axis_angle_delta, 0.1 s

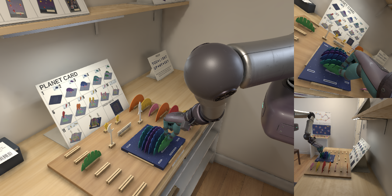R 448 33 88, 20 -1 -98, 97 -16 20, 0, tips 16 40 124, 16 52 126, 6 44 65, -10 42 57, -22 41 52. Base. Camera 151 656 632, 48 -74 -48, -84 -55 1

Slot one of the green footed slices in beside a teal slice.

position: 0.0 0.1 0.4; rotation: -0.07 -0.04 1.00 6.0; thumb: 0.1 0.7 -0.2; index: 0.2 -0.7 -0.2; middle: 0.0 0.0 0.0; ring: 0.0 -0.1 0.0; little: 0.1 0.0 0.1
base: 0.0 0.0 0.0
